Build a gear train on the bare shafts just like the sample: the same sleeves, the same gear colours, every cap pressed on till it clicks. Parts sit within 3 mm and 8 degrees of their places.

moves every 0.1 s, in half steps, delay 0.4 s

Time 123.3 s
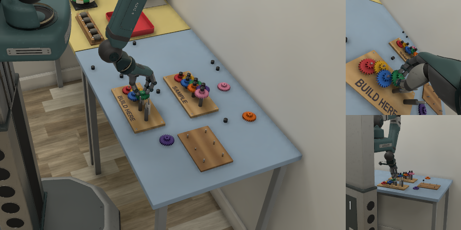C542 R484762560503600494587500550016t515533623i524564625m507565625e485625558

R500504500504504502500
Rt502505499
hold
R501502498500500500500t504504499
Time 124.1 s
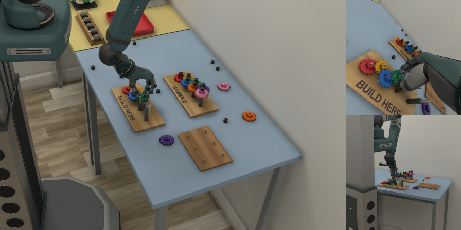C542 R484764560502600497589500546016t515533623i524564625m507565625e486628558

R500502500t498497500i500504500m500504500
R500502500t499497500m500504500
R500492500
R503480499m500501500
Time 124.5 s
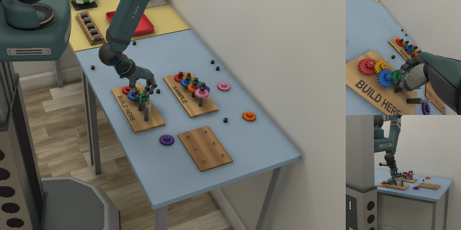C542 R484764560502600497589500546017t517533623i524564625m507565625e486628558

R512464502500502500500t500497500
R528454504t500496501i500501501
R555452507500504500500t500496501m500500501
R578458511500508500500t500497501
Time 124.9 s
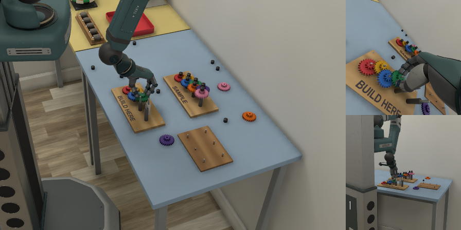C542 R484763561502600497589500546023t515530623i524567625m507569625e486627558

R601468511502510501500i500501500
R612476508502510501500t500499500
R618480505500512500500m500501500
R620482501502512501500t500499500
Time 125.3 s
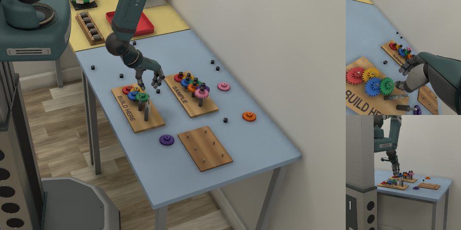C542 R492754562502600497590500544028t515526624i524568626m507569625e484617555

R618486496502512501500
R616488492503512499500
R617494486501512498500
R616502483501512498500
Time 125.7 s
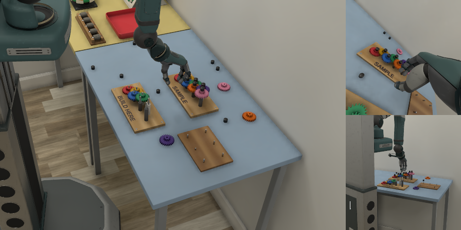C542 R515749564501600497593500536030t515525624i524569626m507569626e483609550

R613516479503512499500
R608528477502512501500
R606540473500510500500
R604546472501510498500
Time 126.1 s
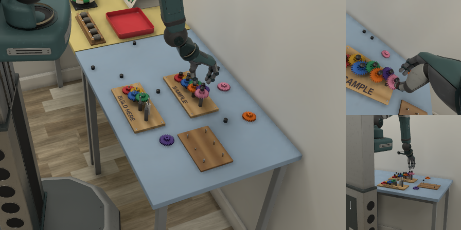C542 R539747562500600498596500528030t515524624i524569626m507570626e485610545

R600550470502510496500
R592548468501508498500
R573544474501506498500
R552538480501504498500
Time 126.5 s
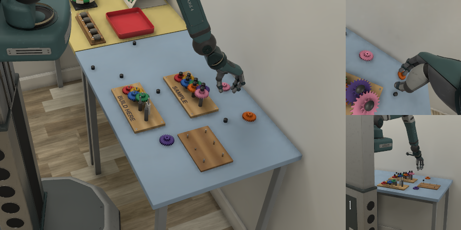C542 R562754558499600499598501520030t515524624i524569626m507570626e491623540

R529528488
R513518493
hold
R501504498501500498500
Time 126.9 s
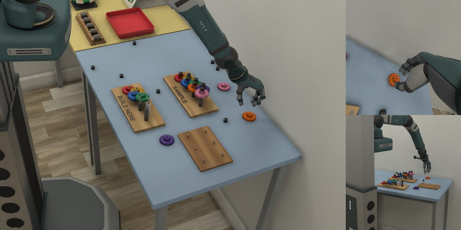C542 R579763552499600500599501515030t515524624i524569626m507570626e494643536

hold
hold
hold
R497510501
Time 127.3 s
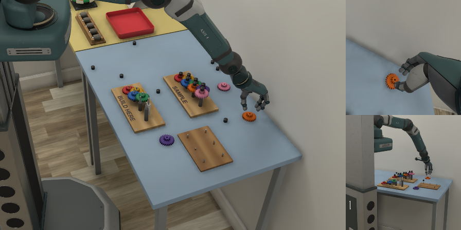C542 R582766551500600500599501514030t515524624i524569626m507570626e494650535

R497520501
R499530502
R502530501
R498526499
R498516499
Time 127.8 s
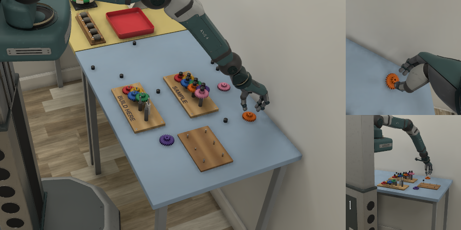C542 R582767551500600500599500514030t515524624i524569626m507570626e493651535

hold
hold
hold
R500502500t500505500i500495500m500495500
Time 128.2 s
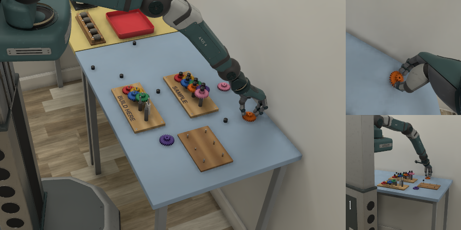C542 R582773551500600500599500514030t515524624i524569626m507570626e493658535

hold
R500502500t500505500i500494500m500495500
Rt500499500i500494500m500494500
Ri500494500m500495500
Ri500499500m500494500
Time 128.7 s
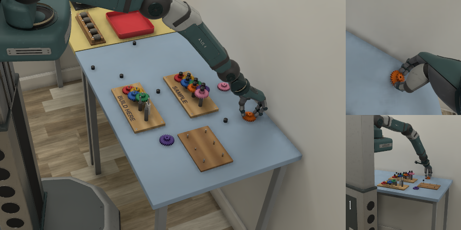C542 R582774551500600500599500514029t515525624i524569626m507569625e492659535

R500502500500500500500m500494500
Rm500494500
Rt501506499i500496499m500498499
Rt501514497i499492498m499497498
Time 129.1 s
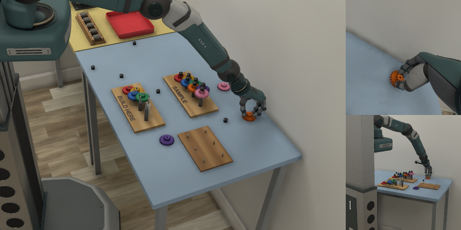C542 R582774551500600500599500514020t515526625i524562626m507562626e492659535

Rt502521494i498490497m499495496
R500502500i498492497m499494496
Ri498490497m500493497
Ri498489497m500496499
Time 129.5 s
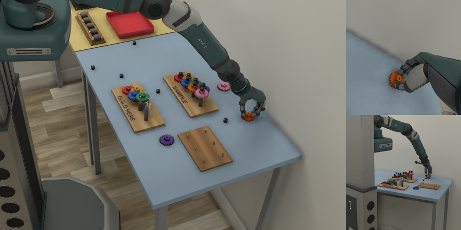C542 R582774551500600500599500514020t515525625i524562626m507557626e492659535

Rt502515496
Ri498489496
hold
hold
Rt504516495i499493498
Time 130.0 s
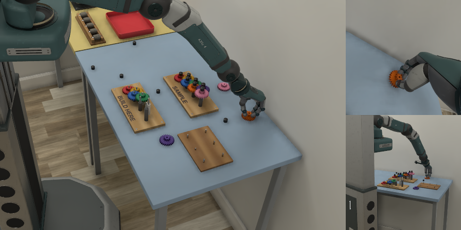C542 R582774551500600500599500514012t514530624i524560626m506554624e492659535

Rt505516495
hold
hold
Rt503515496
Ri499495499
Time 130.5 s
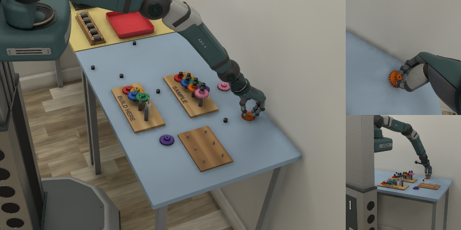C542 R582774551500600500599500514012t514530624i524559625m506554624e492659535

hold
hold
hold
R498496499
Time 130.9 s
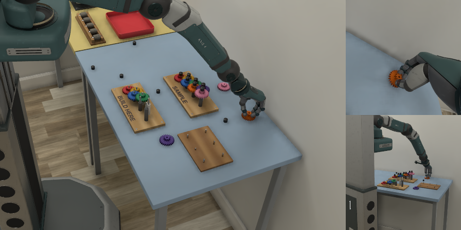C542 R582774551500600500599500514012t516530624i524560626m506554624e492659535

R494484499
R483466502
R468448505500498500500t500514496
R445438509
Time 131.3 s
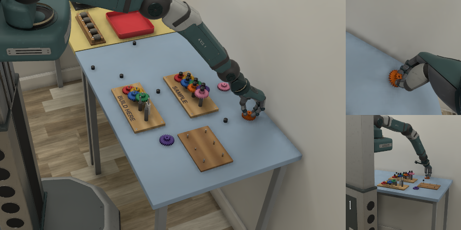C542 R582774551500600500599499514012t517531624i524562626m506554624e492659535

R430436512500496500500t499514496
R418436513499496502500t499513496
R412438511499494502500
R407438511
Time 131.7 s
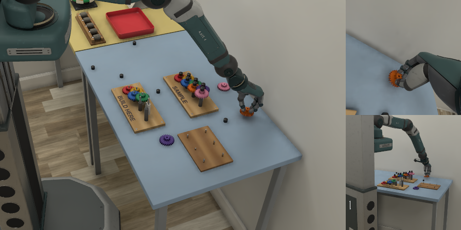C542 R579767552500600500599500514012t517532624i524563627m506555624e494648536

R406442510499496502500
R402454508499494502500
R400466508499494502500
R397484506501496503500
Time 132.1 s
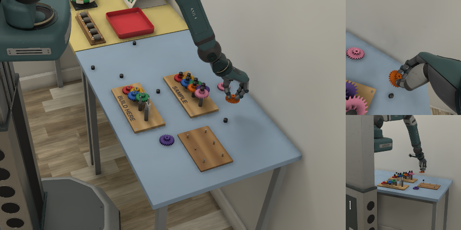C542 R563754554501600500598499518012t515532624i524562627m506555624e492625538

R393496504501496503500
R391506500499494502500
R390508497499494502500
R389510495499494502500
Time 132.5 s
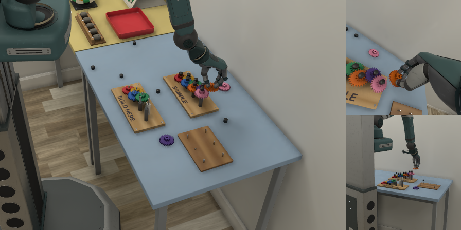C542 R543744556501600500598499521012t515532624i524562627m506556625e486609540

R390510493500494500500
R391510491500494500500
R392510489
R402516488501496503500
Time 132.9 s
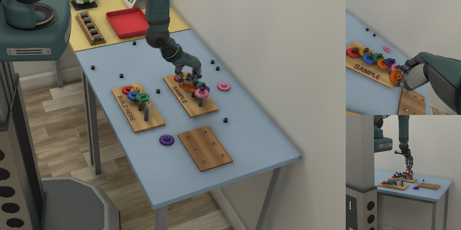C542 R520744555501600500597499525012t515532624i524562627m506556625e483604542

R415524488499496502500
R441528491
R463526493
R483520498
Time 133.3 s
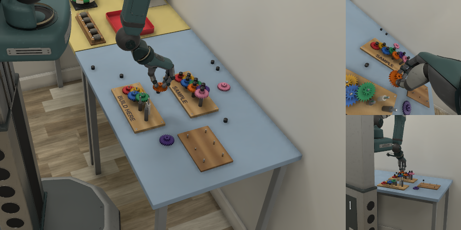C542 R497746553501600500596499529012t515532624i524562627m506556625e484607545

R496512500500500500500
R500506500
R500502500
hold
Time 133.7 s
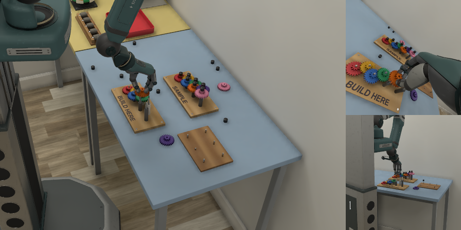C542 R484751551500600500595500531012t515532624i524562627m506556625e486616548

hold
hold
R499502502
R499504502
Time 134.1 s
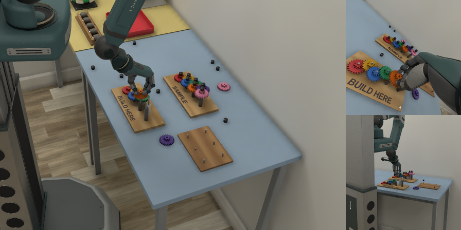C542 R483753551500600500595500531012t515532624i524562627m506556625e487618548

R499508502
R500512500
R500518500
R500522500
R500518500
hold
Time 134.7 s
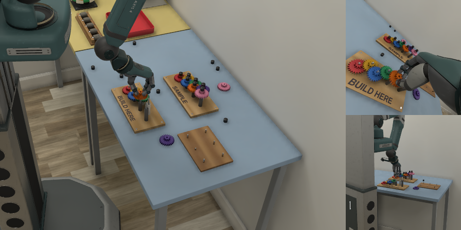C542 R483754551500600500595500531012t515532624i524562627m506556625e487619549

R500504500
hold
hold
hold
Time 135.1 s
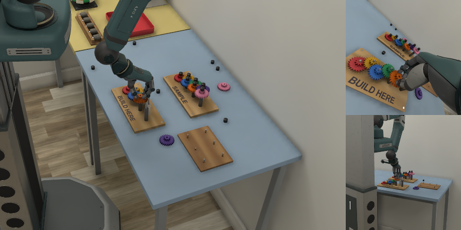C542 R483758551500600500595500531012t514532624i524562627m506556625e488623549

R500508500
R500516500502502501500
R500516500
R500512500500500500500
R500508500
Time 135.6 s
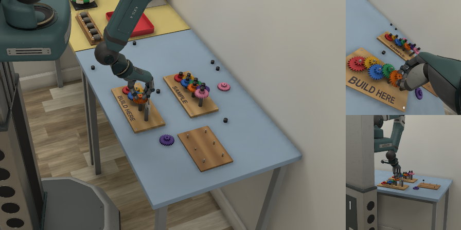C542 R483758551500600500595500531012t514532624i524562627m506556625e489624549

R500506500
hold
hold
Rt502506498i499497499m500497499
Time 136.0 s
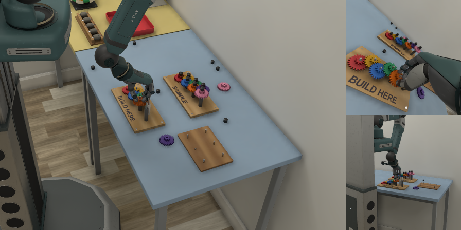C542 R483761551500600501595500530012t514532624i524562627m506556625e489627549

Rt501500500i500500501m500499500
Rt500498500i500502500m500502500
R500502500t500496500i500505500m500505500
R500496500t500491500i500512499m500513500
R500482500t501490500i500511498m500515500
R500462500t501494500i500505498m500511500
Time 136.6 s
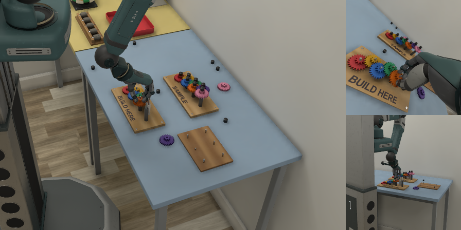C542 R483761551500600501595500530013t514531624i524562627m506556625e489627549

R502446496t501500500i500499499m500503500
R510440490500504500500i500497500
R522446480500508500500
R541466463500516500500
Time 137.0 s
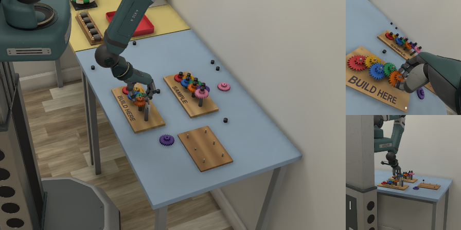C542 R483760551500600501595500530031t514524624i524571626m506567625e489626549

R553488444500522500500t500501500
R559512432500526500500
R560528423500526500500
R554542420500526500500
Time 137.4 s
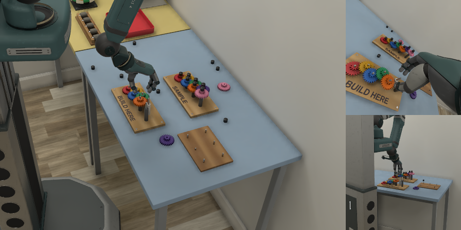C542 R485749549500600500596500527032t515523624i524570625m506570625e486612545

R547552421500524500500
R539556423498522499500
R533554431498518499500
R521546448498514499500
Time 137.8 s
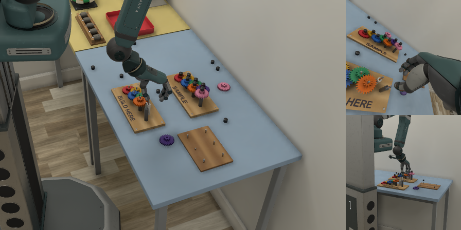C542 R497750537500600501599500510031t515524624i524570625m506570625e488611532

R513534464500510500500
R506520481
R502510492
R499504497
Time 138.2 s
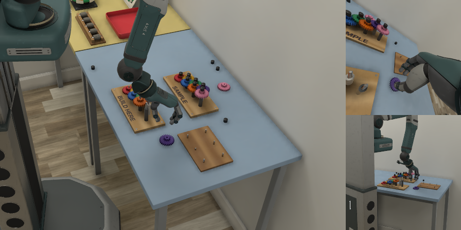C542 R506761522500600500600500494031t515524624i524570625m506570625e492621519

hold
R500502500
hold
hold
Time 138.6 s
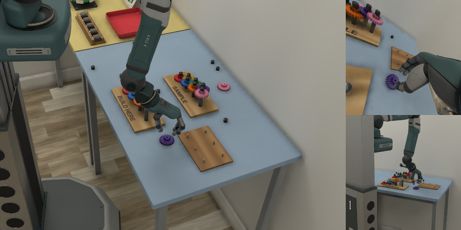C542 R507766517500600500599500490031t515524624i524570625m506570625e493626515

hold
R498510499
R498520499
R498528499
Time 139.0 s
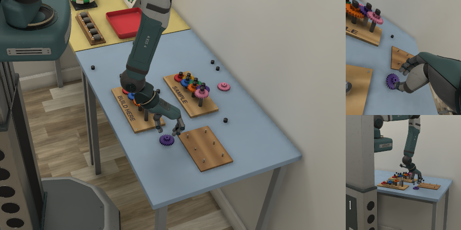C542 R507767517500600500599500490031t515524624i524570625m506570625e493627515

R500530500
R500524500
R500516500
hold
hold
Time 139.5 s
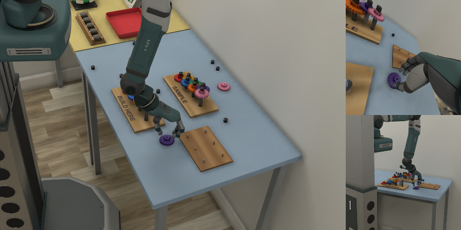C542 R507770517500600500599500490031t515524624i524570625m506570625e493630515

hold
R497500501t500504500i500496500m500496500
hold
R497500501
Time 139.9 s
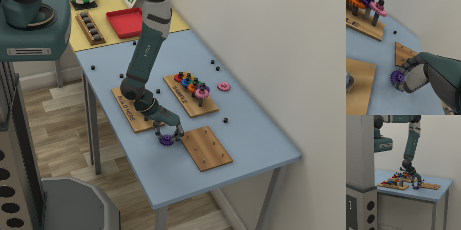C542 R507774517500600500599500490031t515524624i524570625m506570625e494634515

R497500501t500504500i500496500m500496500
Ri500496500m500496500
Rt500503500
Rt500503500i500496500m500496500
Rt500504500i500501500m500501500
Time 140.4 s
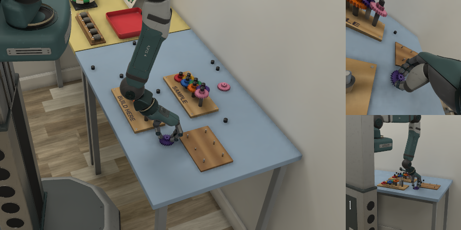C542 R507774517500600500599500490024t515528624i524566625m506566625e494634515

Rt500499500i499501500m500501500
Rt500499500
Rt500499500
Ri500499500
hold
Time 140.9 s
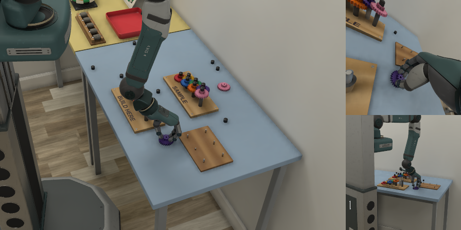C542 R506774517500600500599500490018t515531624i524564625m506564625e494634515

Rt501500500
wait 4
R500492500
R500482504500498500500
R497464514500496500500t499500500
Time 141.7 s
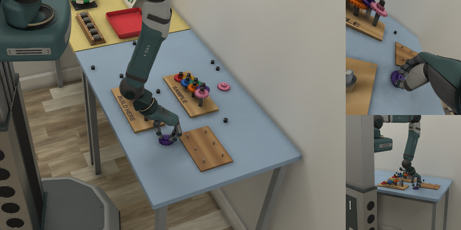C542 R506774517500600500599500490019t515530624i524563625m506564625e494634515

R490446527500492500500
R484434542500488500500
R478426554500484500500t499501500
R474424561500482500500
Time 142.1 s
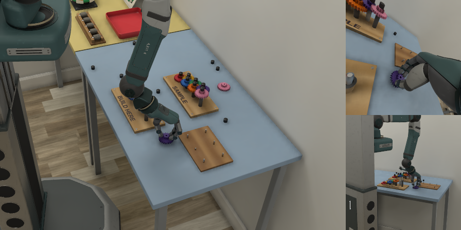C542 R506771518500600500600500491019t516530624i524563625m506564625e494633515

R469426565500480500500t500501500
R465438570500478500500t501500500
R460456569500476500500
R460484565502478501500t502500500
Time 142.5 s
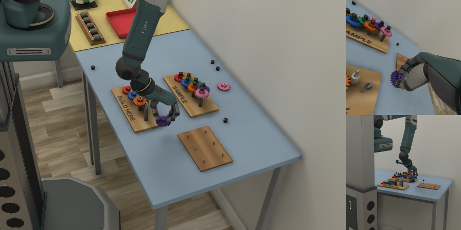C542 R503757527500600500600500500019t515530625i524563625m506564625e492620522

R462508557502482501500t501500500
R471524541502486501500
R482526524500492500500t499501500
R492518511500496500500
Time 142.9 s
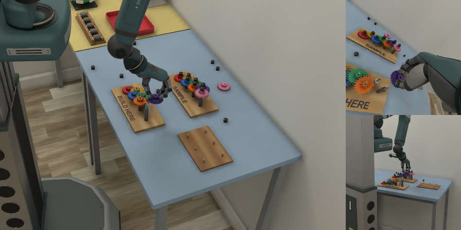C542 R495746540501600499599499516019t515529625i524563625m506564625e486607534

R497510505
hold
R500502500t500500499
hold
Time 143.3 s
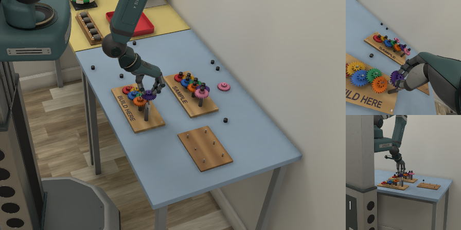C542 R490750547500600500597500524019t516529625i524563625m506564625e487612542

hold
hold
hold
R500502500
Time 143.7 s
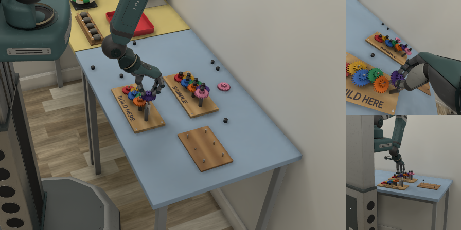C542 R490751548500600500597500525019t515530624i524563625m506564625e487613543

R502504501
R502508501
R499512502
R499514502498498499500
R500514500497496501500
